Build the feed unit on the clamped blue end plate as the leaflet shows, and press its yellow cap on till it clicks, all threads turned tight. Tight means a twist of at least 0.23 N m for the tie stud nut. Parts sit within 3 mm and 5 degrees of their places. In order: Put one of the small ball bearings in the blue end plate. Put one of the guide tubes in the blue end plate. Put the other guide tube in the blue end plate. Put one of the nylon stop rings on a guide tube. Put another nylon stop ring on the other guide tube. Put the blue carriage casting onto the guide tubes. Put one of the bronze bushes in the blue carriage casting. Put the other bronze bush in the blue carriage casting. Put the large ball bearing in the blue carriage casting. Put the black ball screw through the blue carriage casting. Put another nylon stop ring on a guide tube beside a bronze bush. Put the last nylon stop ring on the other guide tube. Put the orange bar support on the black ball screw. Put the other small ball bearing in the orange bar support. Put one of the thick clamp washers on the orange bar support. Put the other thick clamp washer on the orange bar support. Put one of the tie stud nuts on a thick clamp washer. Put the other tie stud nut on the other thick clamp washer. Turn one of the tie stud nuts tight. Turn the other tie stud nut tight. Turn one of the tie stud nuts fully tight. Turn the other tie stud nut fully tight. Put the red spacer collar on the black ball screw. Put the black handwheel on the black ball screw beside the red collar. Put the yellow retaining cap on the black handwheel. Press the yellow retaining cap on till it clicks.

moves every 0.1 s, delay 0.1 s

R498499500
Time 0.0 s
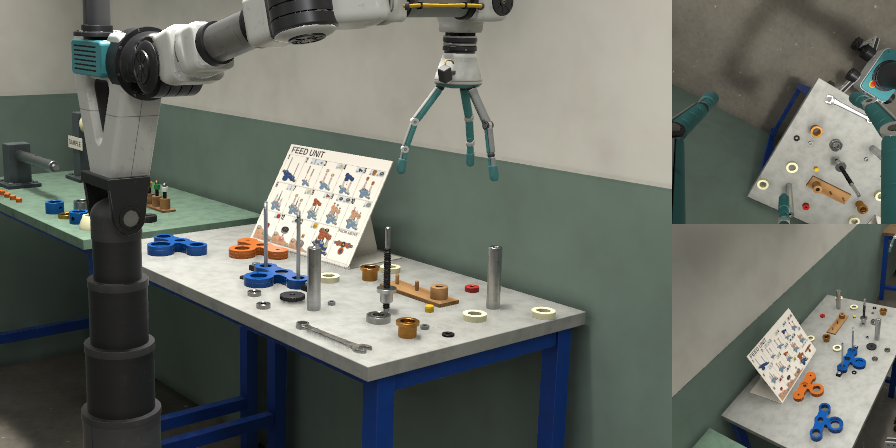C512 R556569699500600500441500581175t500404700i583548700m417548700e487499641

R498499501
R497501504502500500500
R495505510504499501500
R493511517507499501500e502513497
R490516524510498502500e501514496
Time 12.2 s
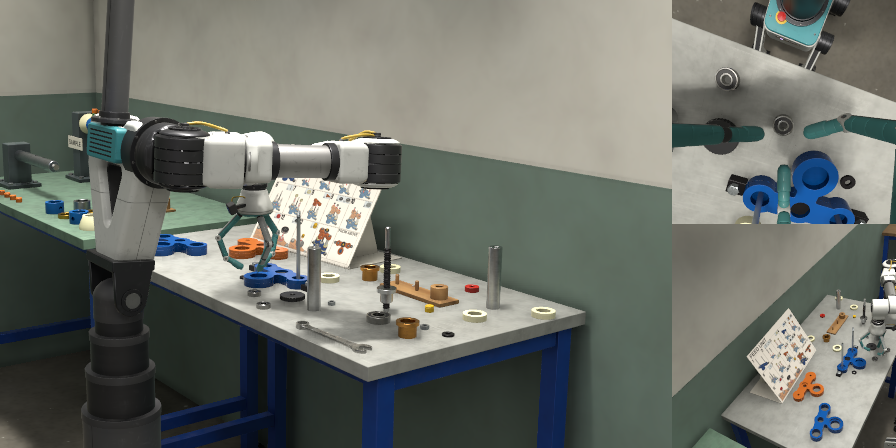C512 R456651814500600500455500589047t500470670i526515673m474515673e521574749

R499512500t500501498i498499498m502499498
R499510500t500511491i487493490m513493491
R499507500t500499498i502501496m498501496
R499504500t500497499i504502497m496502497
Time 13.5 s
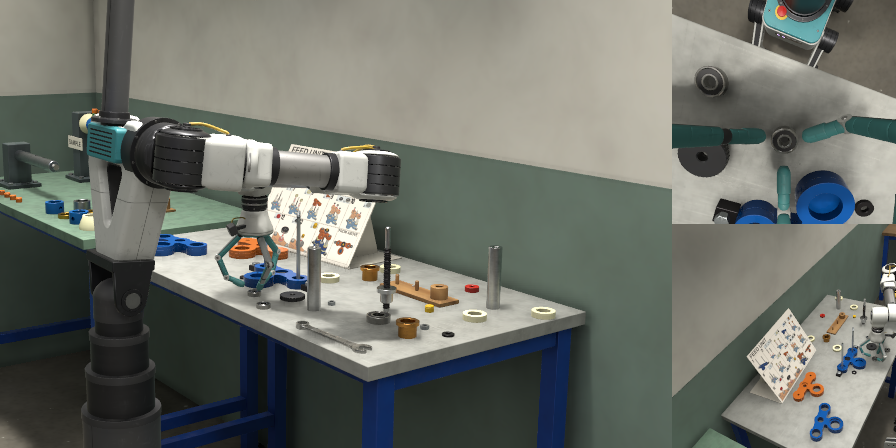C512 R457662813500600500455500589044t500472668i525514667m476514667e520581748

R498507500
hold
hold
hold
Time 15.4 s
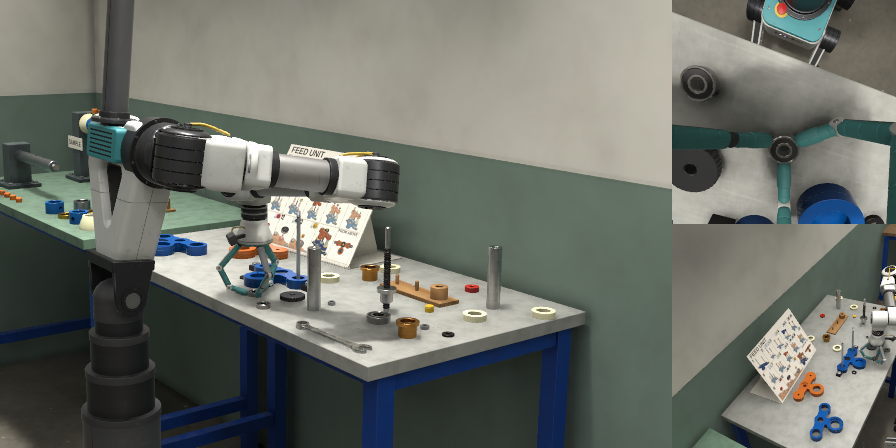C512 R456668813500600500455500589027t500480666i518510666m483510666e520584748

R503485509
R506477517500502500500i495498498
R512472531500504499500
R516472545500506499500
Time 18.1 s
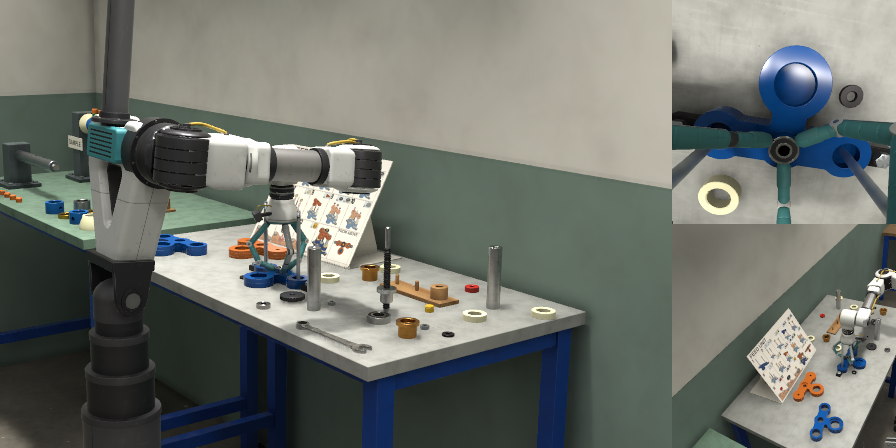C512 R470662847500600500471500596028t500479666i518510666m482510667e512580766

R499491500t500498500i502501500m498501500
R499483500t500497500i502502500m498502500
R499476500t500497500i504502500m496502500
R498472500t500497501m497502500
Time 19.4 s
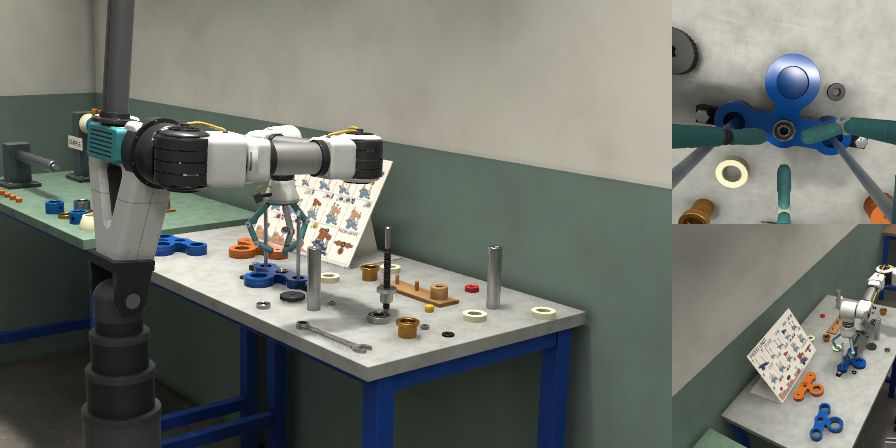C512 R470650847500600500471500596042t500473668i523514668m477514668e513574766

Rt500447529i546526530m455526530
Rt500449519i549528519m451528519
Rt500471507m469518506
Rt500485500i513507500m487508500
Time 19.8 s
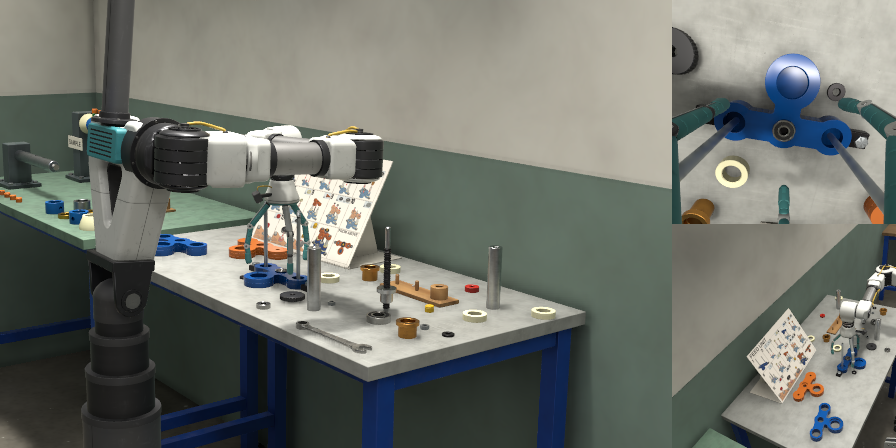C512 R470651847500600500471500596164t500413700i577545700m423544700e513574766

Rm497502500
Rt500496499
R499499499t500503500i497499500m503498500
R500496496t500509500i492496500m507496500
R502493491t500512500i490494500m510494500
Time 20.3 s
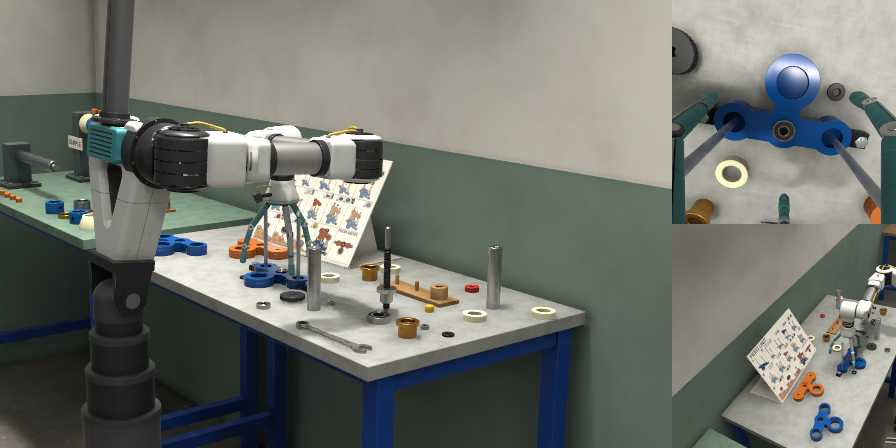C512 R470651847500600500471500596175t500405700i583548700m417548700e513574766

R505487483t500511500i490494500m510494500e509490485
R507483477t500511500i490494500m509494500
R509479471t500511500i490495500m509495500
R510477468t500511500i491495500m509495500
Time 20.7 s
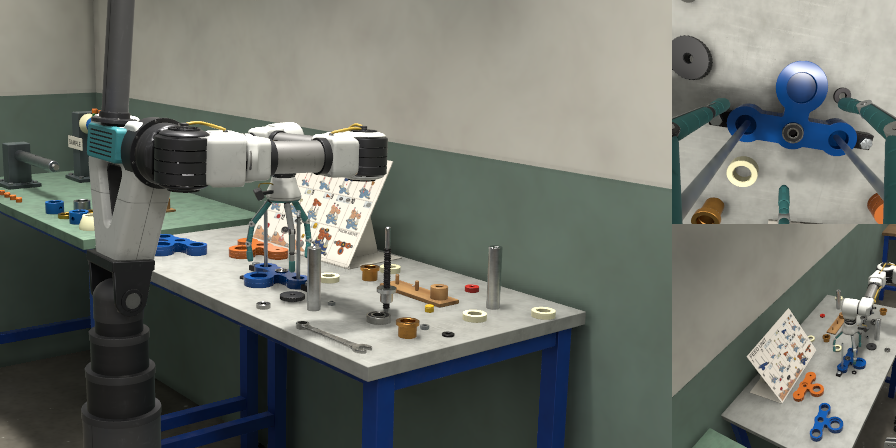C512 R472647843500600500471500596147t500420700i569540700m431540700e515572761

R510476466t500511500i490495500m510495500
R511475466t500511500i490494500m510495500
R510475465t500511500i490494500m509494500
R510475465t500511500i490494500m510494500
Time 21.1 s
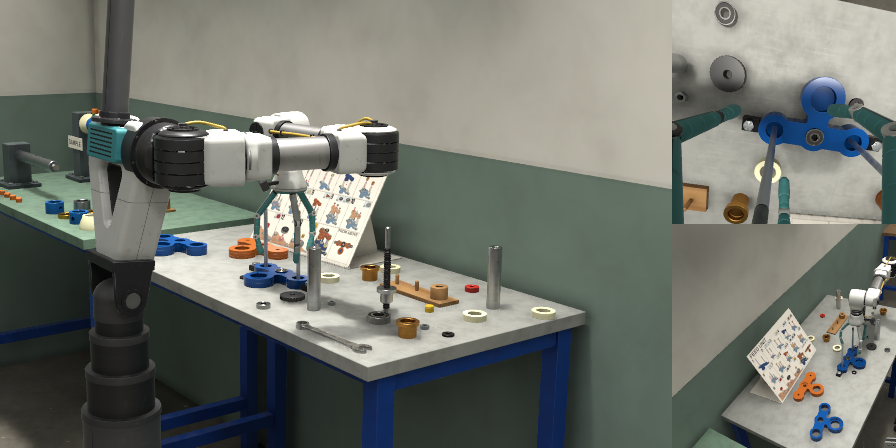C512 R476640832500600501471499596118t500435700i556533700m443533700e520568751

R511475465t500511500i490494500m510494500
R511475465t500511500i490494500m510494500
R510476465499501500500t500512500i490494500m510494500
R510476465t500512500i490494500m510494500e506485465
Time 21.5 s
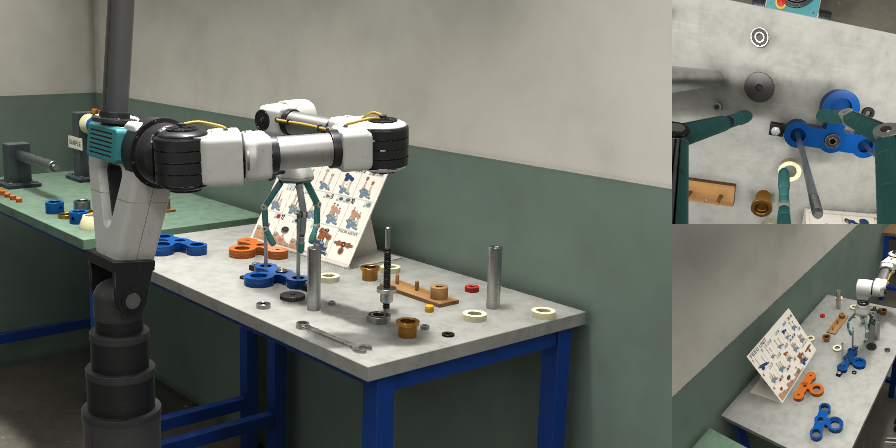C512 R479633821500600501471499596092t500448700i545526700m454527700e524564739

R511477465t500512500i490494500m511494500
R511479464t500512500i489494500m511494500
R512482463t500506500i491495500m510494500
R512486461t500505500i495497500m505497500
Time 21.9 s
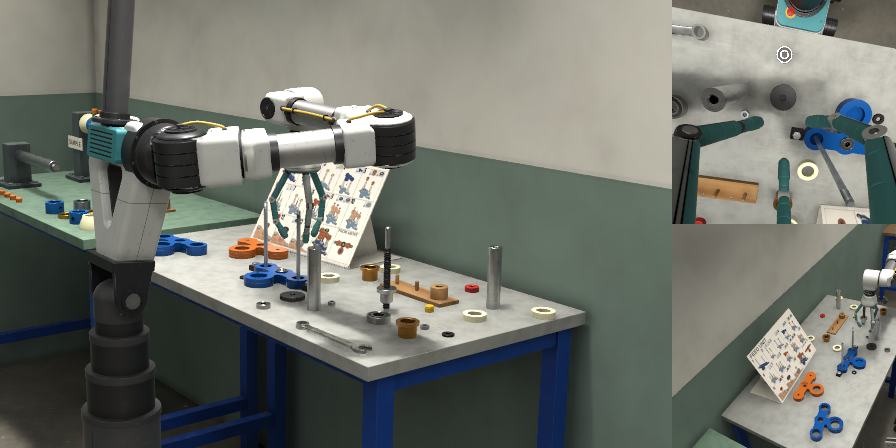C512 R484624808500600500472500596057t500466700i531518700m469518700e526559727

R512490461t500503499i497498499m502499499
R511493463t500508498i492496498m507496498
R509497468t500501500i499499500m501499500
R507499474
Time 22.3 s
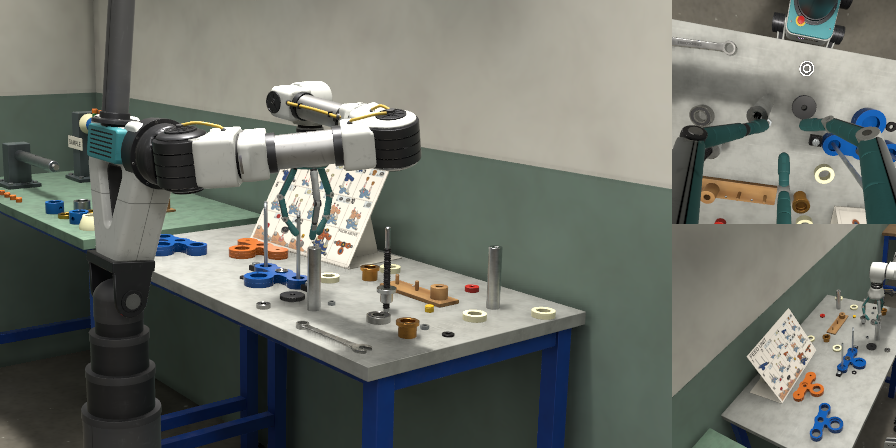C512 R488621796500600500472499596045t500472699i525514699m474515699e527558712

R505500482
R503500488
R501500494
hold
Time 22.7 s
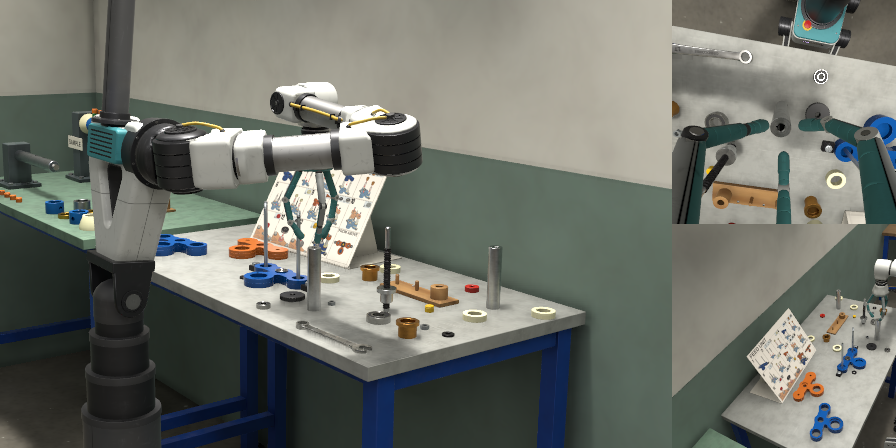C512 R491621787500600500472500596043t500472700i524514700m476514700e526559704

R499499499
hold
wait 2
R499507500
R499516500
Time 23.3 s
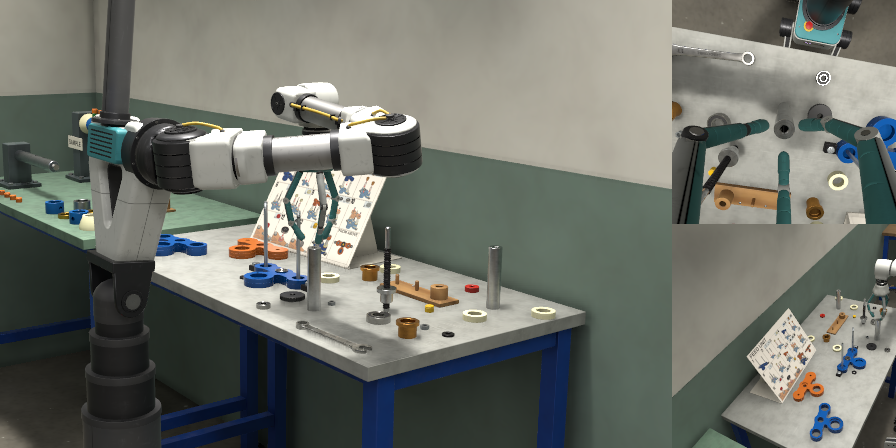C512 R491621787500600500472500596043t500472700i524514700m475514700e526559703

R499529499e500515495
R499536500e500517495
R499540500e500521495
R498537500
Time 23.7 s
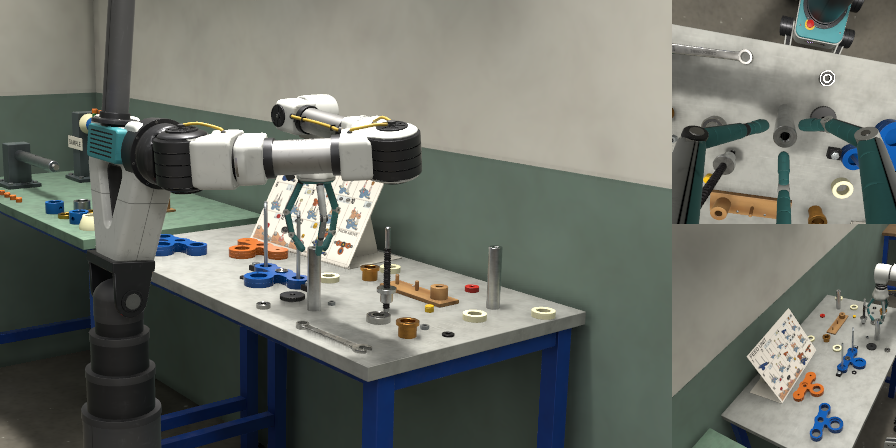C512 R492629786499600500472500596043t500472700i524514700m475514700e527563703

R498530500
R498521500
hold
hold
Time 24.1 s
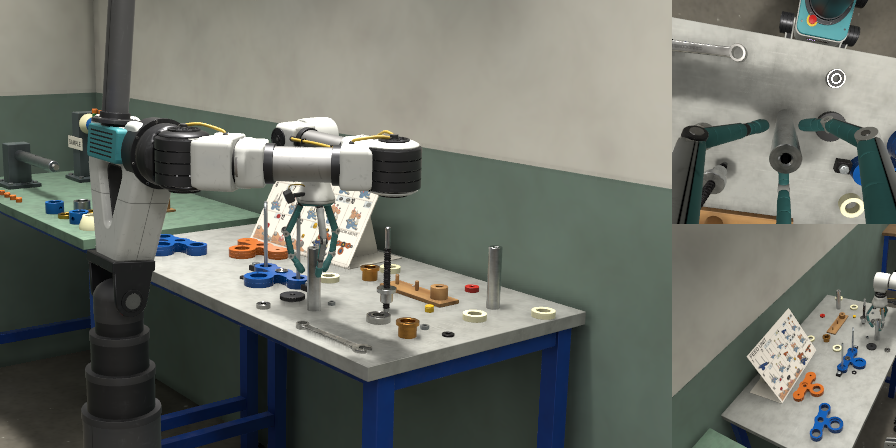C512 R492640786499600500472500596043t500472700i524514700m475514700e527569702

R499500501
hold
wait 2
Rt500503500i497499500m503499500
Rt500509500i493496500m508496500
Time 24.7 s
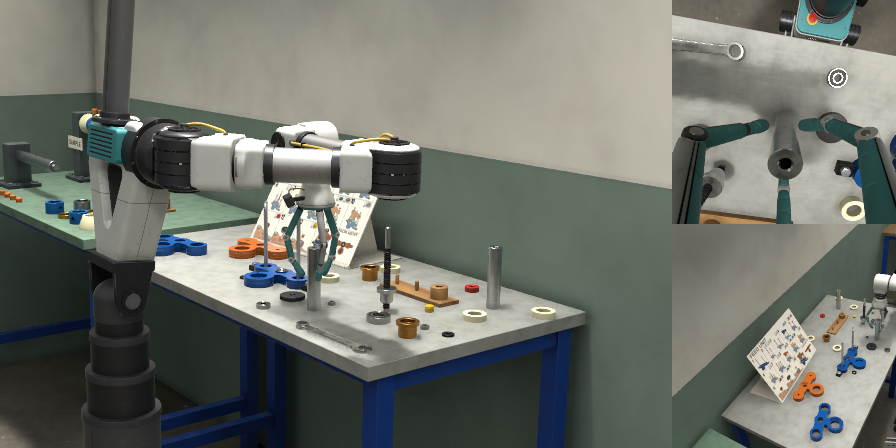C512 R492641787500600500472500596043t500472700i524514700m475514700e527570702

Rt500501500i498499500m502499500
Rt500508498i489494497m511494497
Rt500503500i498499500m502499500
Rt500504500i501500500m503498500
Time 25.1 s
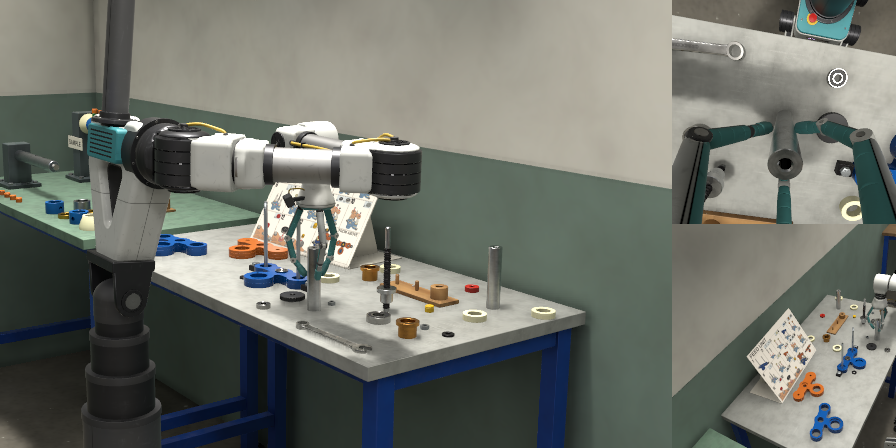C512 R492641787500600500472500596027t500480699i517510699m484509698e527570702

Rt500503499i493496498m506497498
Rt500514495i479488492m520489492
Rt500517493i476486490m523487490
R498497500t500516494i477487491
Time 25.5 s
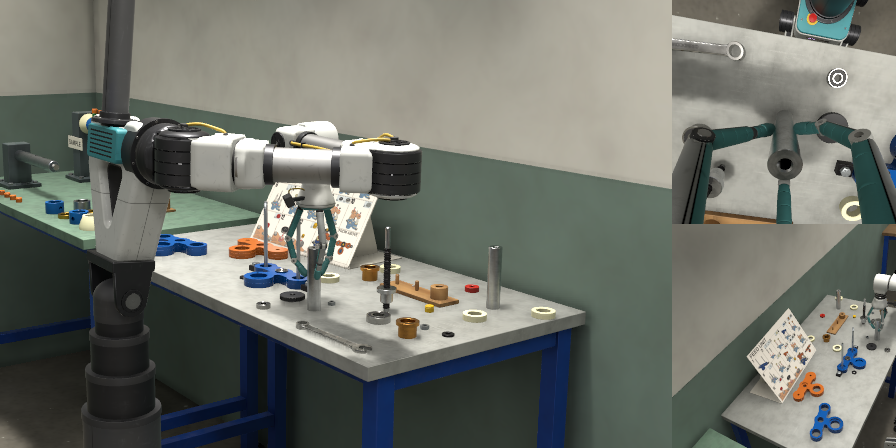C512 R492641787500600500472500596025t500482699i517510699m485509698e527570702

R498495501
R498489503m522487491
R498481506t500518494i474485489m525485489
R496468514t500521493i471483487m529483487
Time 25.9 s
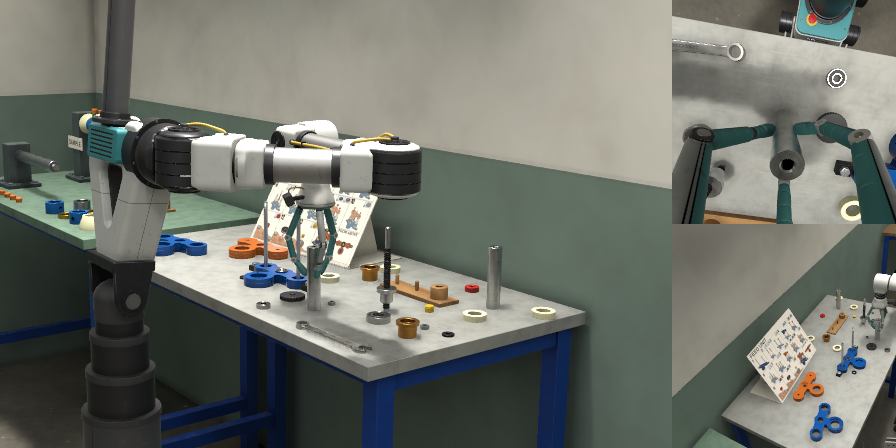C512 R491640787499600500472500596023t500482698i516510699m485509698e527570703

R494455523t500523491i468482485m532482485
R491448533
R490444539m531482485
R489445543e497468543
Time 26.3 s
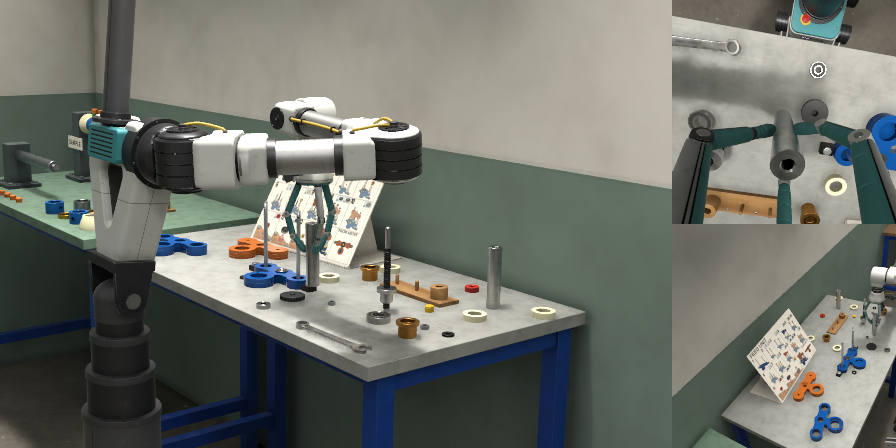C512 R490627795500600500472500596023t500483698i516510699m485509698e527563710

R489445544e494468544
R489446544e491468544
R488446544e489469542
R488447544e486470543
